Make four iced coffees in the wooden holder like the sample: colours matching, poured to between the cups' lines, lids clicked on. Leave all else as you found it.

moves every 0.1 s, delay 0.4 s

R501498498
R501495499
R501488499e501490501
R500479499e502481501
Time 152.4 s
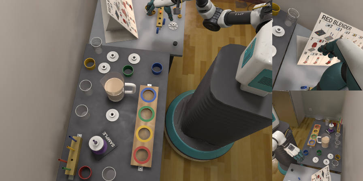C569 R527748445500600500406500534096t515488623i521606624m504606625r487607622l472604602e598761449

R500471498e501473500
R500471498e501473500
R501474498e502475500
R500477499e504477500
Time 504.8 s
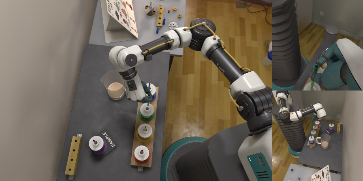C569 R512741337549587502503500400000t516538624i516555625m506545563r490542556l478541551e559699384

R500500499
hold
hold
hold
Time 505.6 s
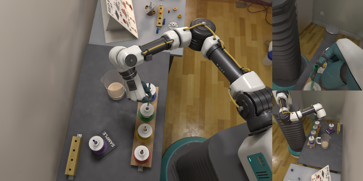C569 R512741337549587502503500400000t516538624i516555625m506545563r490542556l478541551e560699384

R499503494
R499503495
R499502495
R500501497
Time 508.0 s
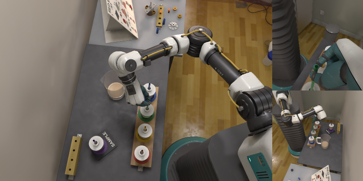C569 R511747335549587502503500400000t516538624i516555625m506545563r490542556l478541551e559707382

R501529505
R501537502t502512496
R501540500
R500538499
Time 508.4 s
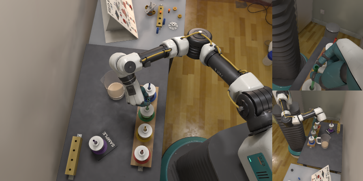C569 R511753337550587502503500400000t515537624i516555625m506545563r490542556l478541551e559709381

R500529499
R501519498t501509497i501492497
R501508499t500503499i500497499
Rt500499500i500501500
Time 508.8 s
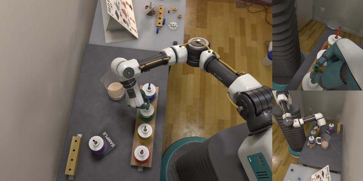C569 R511767338550587501503500400000t515537624i516555625m506545563r490542556l478541551e561719377

Rt500497500i500503500
R500498499t500495500i499505500
Rt500490500i499510500m500498503r500500503l500500503
Rt500492500m500499503r500499504l500499503
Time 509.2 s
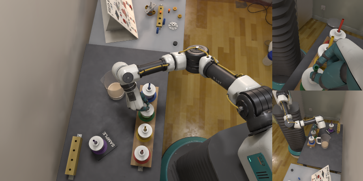C569 R511774338550587502503500400000t515537624i516555625m506545563r490542556l478541551e561726373

Rt500495500m500499508r500498507l501497504
Rt500499500i500502500m500500505r500499504l501498505
Rr500500504l500500503
Rm500500502r500500502l500500503
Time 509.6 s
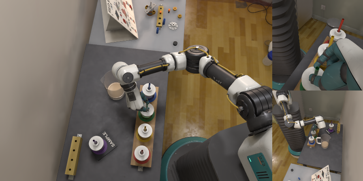C569 R511774338549587502503500400009t515530625i515563625m506544564r490542557l478541552e561726373

Rm500500502r500500502
Rm500500502r500500502
Rm500500502r500500502l501500501
Rm500500502
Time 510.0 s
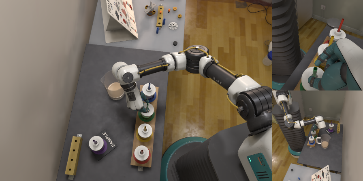C569 R511774338549587502503500400014t515527625i515567625m506543570r490541563l478539557e561726373

Rm500500502r500499501
R501495499t500488500i500512500
R501489499500501500500
R500478499500503500500t500489500
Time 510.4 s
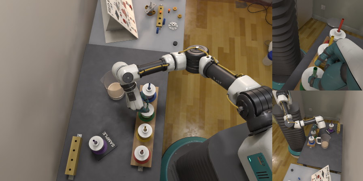C569 R511774338549587502503500400013t515527625i515567625m507543572r490541565l479539559e561726373

R500466499500505500500
R501457500500508500500
R501453500500510500500
R501456500500510500500
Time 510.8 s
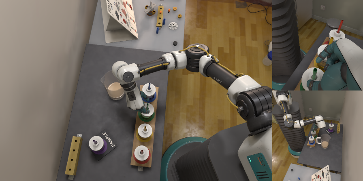C569 R511772338550587501502500400028t515517625i515577625m507543574r490540566l479539559e561725374

R501466499500507500500
R501479498500505500500
R500490498
hold
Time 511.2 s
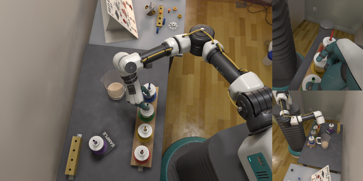C569 R511758338549587497493500400032t515514625i515579625m507543574r490540566l479539559e562707383

hold
hold
hold
hold
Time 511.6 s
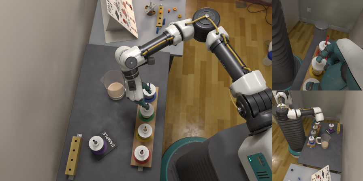C569 R511749338549587494486501401032t515514625i515579625m507543574r490540566l479539559e561687386

hold
hold
hold
hold
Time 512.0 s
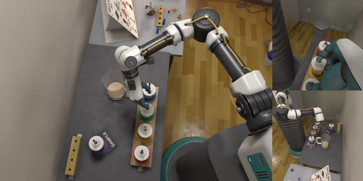C569 R511749338549587493486500401032t515514625i515579625m507543574r490540566l479539559e561687386

hold
hold
hold
hold
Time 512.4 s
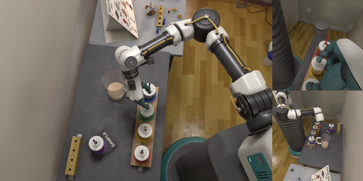C569 R511749338549587493486500401032t515514625i515579625m507543574r490540566l479539559e561687386

hold
hold
hold
hold
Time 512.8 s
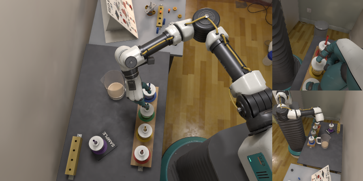C569 R511749338549587493486500401032t515514625i515579625m507543574r490540566l479539559e561687386

hold
hold
hold
hold
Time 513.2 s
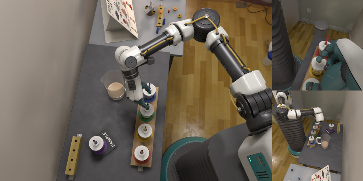C569 R511749338549587493486500401032t515514625i515579625m507543574r490540566l479539559e561687386

done
